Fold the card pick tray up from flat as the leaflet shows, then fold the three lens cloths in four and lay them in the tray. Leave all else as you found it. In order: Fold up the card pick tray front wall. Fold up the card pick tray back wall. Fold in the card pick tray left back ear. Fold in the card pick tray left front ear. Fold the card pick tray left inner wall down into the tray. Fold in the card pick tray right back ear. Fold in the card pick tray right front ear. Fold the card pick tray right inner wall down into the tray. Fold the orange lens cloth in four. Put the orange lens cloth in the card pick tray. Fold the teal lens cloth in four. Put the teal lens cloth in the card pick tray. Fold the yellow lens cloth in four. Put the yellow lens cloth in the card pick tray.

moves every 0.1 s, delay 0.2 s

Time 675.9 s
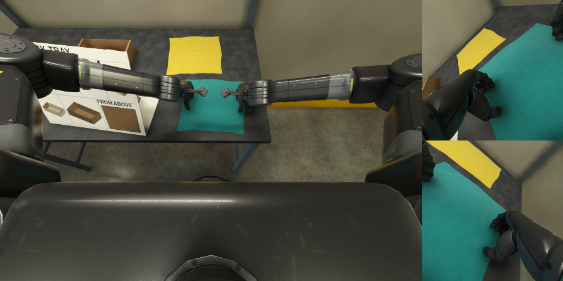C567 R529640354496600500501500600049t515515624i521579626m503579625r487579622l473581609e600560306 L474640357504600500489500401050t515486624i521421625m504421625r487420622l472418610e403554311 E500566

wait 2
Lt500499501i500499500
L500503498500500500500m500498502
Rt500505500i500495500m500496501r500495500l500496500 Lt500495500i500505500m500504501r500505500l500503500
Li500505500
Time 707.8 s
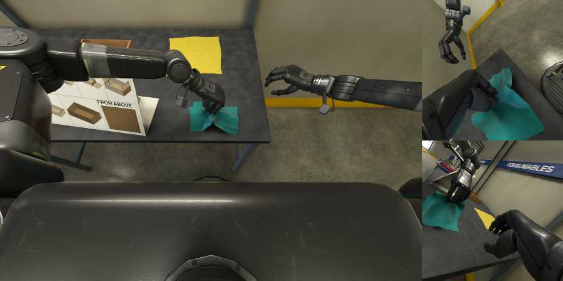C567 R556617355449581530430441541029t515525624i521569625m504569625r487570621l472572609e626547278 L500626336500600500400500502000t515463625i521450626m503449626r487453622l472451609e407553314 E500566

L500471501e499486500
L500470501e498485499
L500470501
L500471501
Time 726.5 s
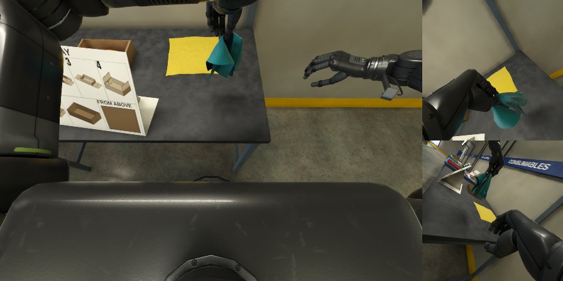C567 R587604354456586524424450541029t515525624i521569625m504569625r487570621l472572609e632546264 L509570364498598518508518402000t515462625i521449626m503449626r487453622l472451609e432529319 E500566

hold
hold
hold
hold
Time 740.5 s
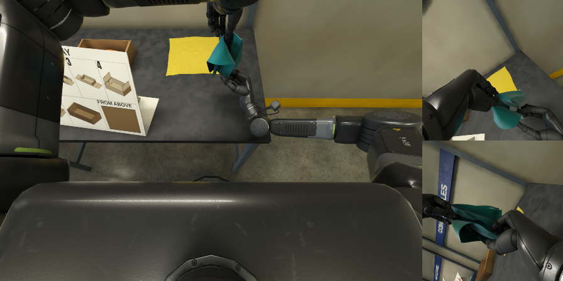C567 R510602356412469536538500593008t515534624i521557626m504556626r487559621l472559610e605585292 L510571364498598518508518402000t515462625i521449626m503449626r487453622l472451609e433529319 E500566

Rt500504500i500494499m500494500r500495500l500494500
Rt500505500r500495500l500495499
Rt500506500i500496499r500495500
Rt500508500r500495500
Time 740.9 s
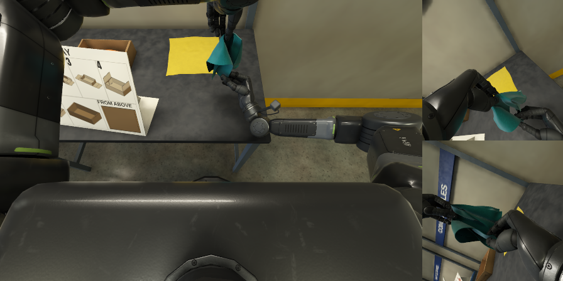C567 R511602356412469536538500593000t515537625i521550626m504549625r487553622l472552610e605585292 L510571364498598518508518402000t515462625i521449626m503449626r487453622l472451609e433529319 E500566

Rt501512496i499493498m501496498
Rt503527487i497484493m501492495
Rt506541477i496476488m502487493
Rt507544473i495476487m502487492
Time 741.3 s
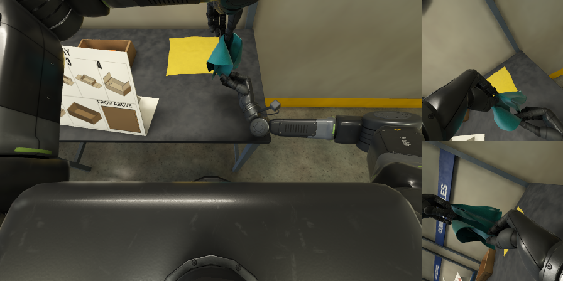C567 R511602356412469536538500593000t514539626i522551626m504549626r487547622l472549609e605585292 L510571364498598518508518402000t515462625i521449626m503449626r487453622l472451609e433529319 E500566

Rm502488493
Rt508541475
hold
hold
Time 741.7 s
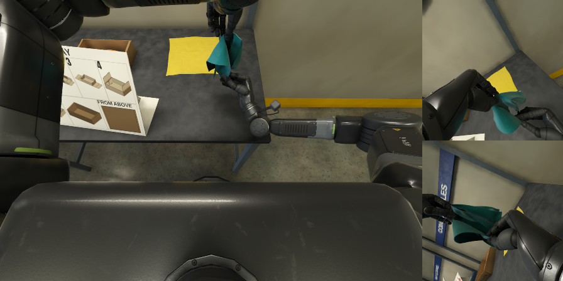C567 R510602356412469536538500593000t513542624i522548625m503548626r487547622l472549609e605585292 L510571364498598518508518402000t515462625i521449626m503449626r487453622l472451609e433529319 E500566

hold
hold
hold
hold
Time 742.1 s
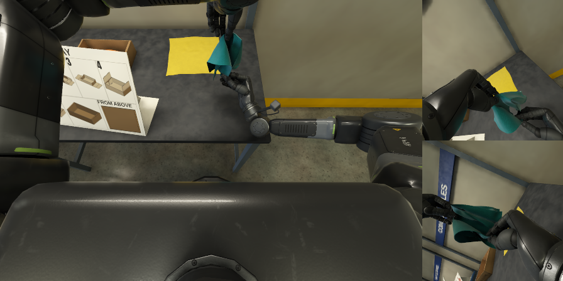C567 R510602356412469536538500593000t513543624i522548625m504548626r487547622l472549609e605585292 L510571364498598518508518402000t515462625i521449626m503449626r487453622l472451609e433529319 E500566

hold
hold
hold
hold
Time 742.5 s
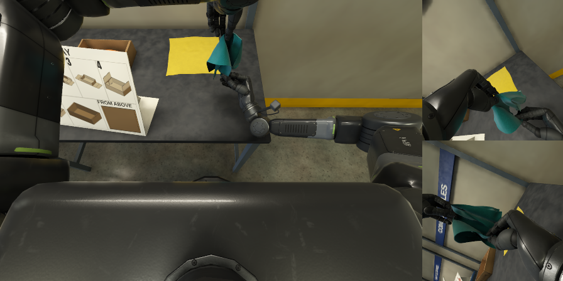C567 R511602356412469536538500593000t513543624i522548625m504548626r487547622l472549609e605585292 L510571364498598518508518402000t515462625i521449626m503449626r487453622l472451609e433529319 E500566

hold
hold
hold
hold
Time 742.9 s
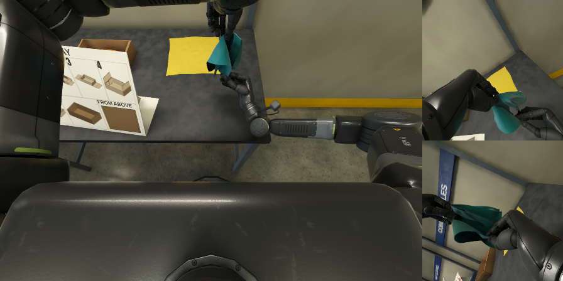C567 R511602356412469536538500593000t513543624i522548625m504548626r487547622l472549609e605585292 L510571364498598518508518402000t515462625i521449626m503449626r487453622l472451609e433529319 E500566

hold
hold
hold
hold
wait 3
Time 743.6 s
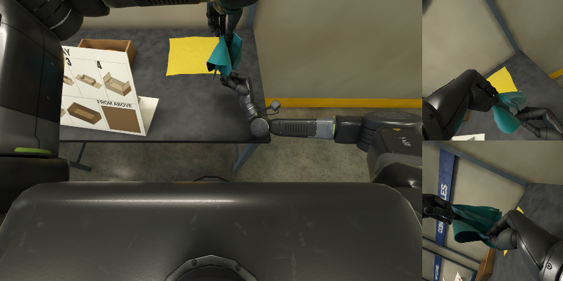C567 R511602356412469536538500593000t513543624i522548625m504548626r487547622l472549609e605585292 L510571364498598518508518402000t515462625i521449626m503449626r487453622l472451609e433529319 E500566

hold
hold
hold
hold
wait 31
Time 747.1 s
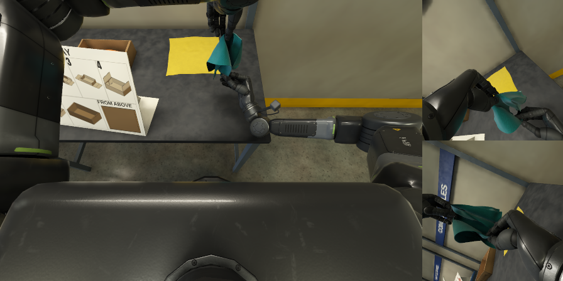C567 R511602356412469536538500593000t513543624i522548625m504548626r487547622l472549609e605585292 L510571364498598518508518402000t515462625i521449626m503449626r487453622l472451609e433529319 E500566

hold
hold
hold
hold
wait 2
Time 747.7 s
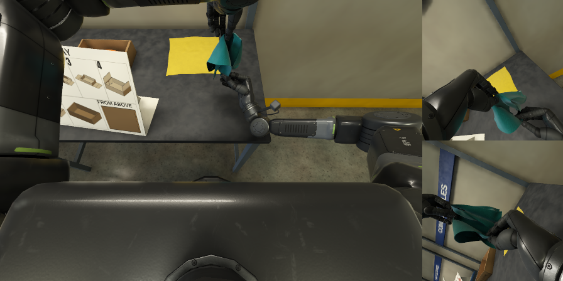C567 R511602356412469536538500593000t513543624i522548625m504548626r487547622l472549609e605585292 L510571364498598518508518402000t515462625i521449626m503449626r487453622l472451609e433529319 E500566

hold
hold
hold
hold
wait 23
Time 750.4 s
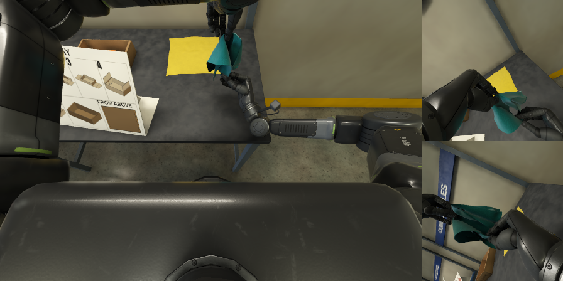C567 R511602356412469536538500593000t513543624i522548625m504548626r487547622l472549609e605585292 L510571364498598518508518402000t515462625i521449626m503449626r487453622l472451609e433529319 E500566

hold
hold
hold
hold
hold
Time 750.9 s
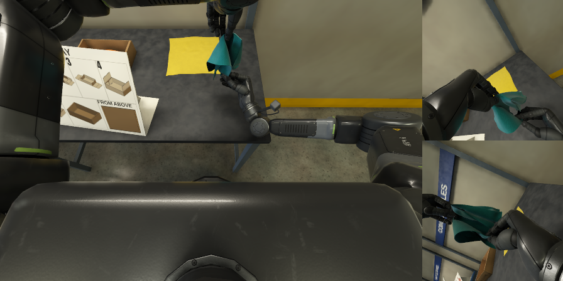C567 R511602356412469536538500593000t513543624i522548625m504548626r487547622l472549609e605585292 L510571364498598518508518402000t515462625i521449626m503449626r487453622l472451609e433529319 E500566

hold
hold
hold
hold
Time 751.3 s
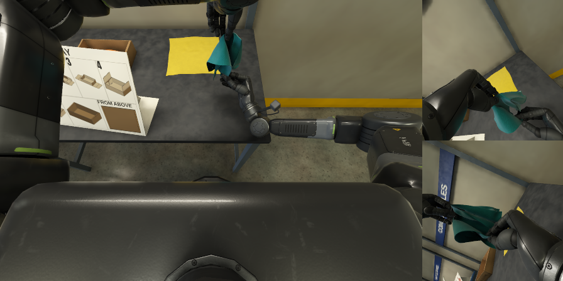C567 R511602356412469536538500593000t513543624i522548625m504548626r487547622l472549609e605585292 L510571364498598518508518402000t515462625i521449626m503449626r487453622l472451609e433529319 E500566

hold
hold
hold
hold
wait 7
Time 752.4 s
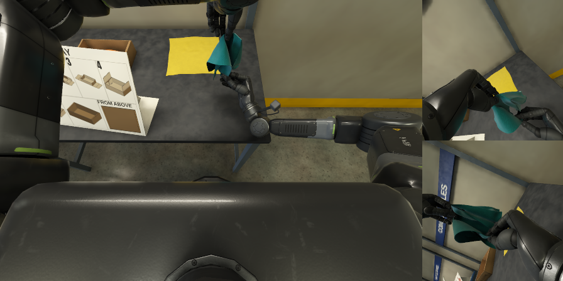C567 R511602356412469536538500593000t513543624i522548625m504548626r487547622l472549609e605585292 L510571364498598518508518402000t515462625i521449626m503449626r487453622l472451609e433529319 E500566

hold
hold
hold
hold
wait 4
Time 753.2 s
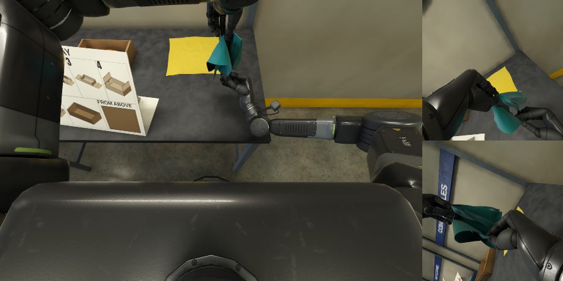C567 R511602356412469536538500593000t513543624i522548625m504548626r487547622l472549609e605585292 L510571364498598518508518402000t515462625i521449626m503449626r487453622l472451609e433529319 E500566

hold
hold
hold
hold
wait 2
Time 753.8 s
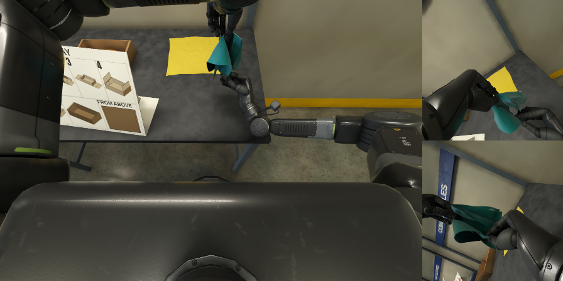C567 R511602356412469536538500593000t513543624i522548625m504548626r487547622l472549609e605585292 L510571364498598518508518402000t515462625i521449626m503449626r487453622l472451609e433529319 E500566

hold
hold
hold
hold
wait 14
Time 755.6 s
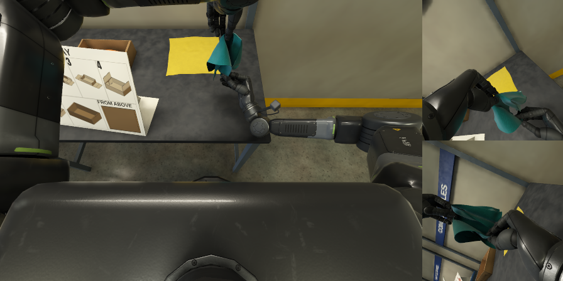C567 R511602356412469536538500593000t513543624i522548625m504548626r487547622l472549609e605585292 L510571364498598518508518402000t515462625i521449626m503449626r487453622l472451609e433529319 E500566

hold
hold
hold
hold
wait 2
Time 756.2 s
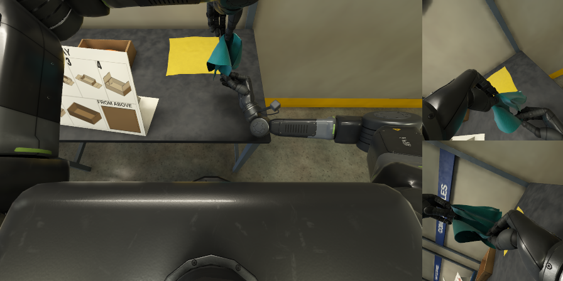C567 R511602356412469536538500593000t513543624i522548625m504548626r487547622l472549609e605585292 L510571364498598518508518402000t515462625i521449626m503449626r487453622l472451609e433529319 E500566

hold
hold
hold
hold
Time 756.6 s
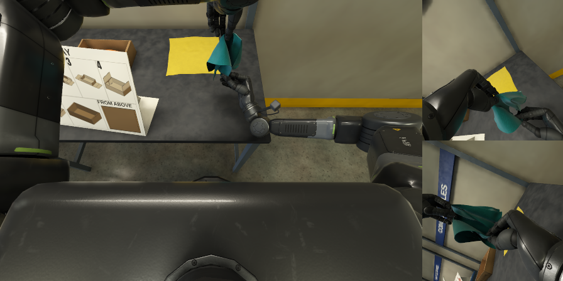C567 R511602356412469536538500593000t513543624i522548625m504548626r487547622l472549609e605585292 L510571364498598518508518402000t515462625i521449626m503449626r487453622l472451609e433529319 E500566

hold
hold
hold
hold
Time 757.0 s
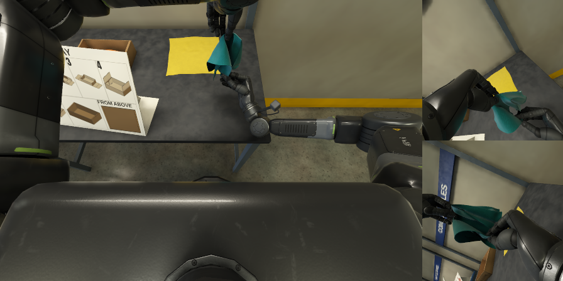C567 R511602356412469536538500593000t513543624i522548625m504548626r487547622l472549609e605585292 L510571364498598518508518402000t515462625i521449626m503449626r487453622l472451609e433529319 E500566

hold
hold
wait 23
R506495499500497496500t507537478i496478488 L488505498500500498500t506460478i497524488m502512494
R512491500500494491500t506532484i496481491m501489494 L476511496500500496500t504466483i498521490m501510495
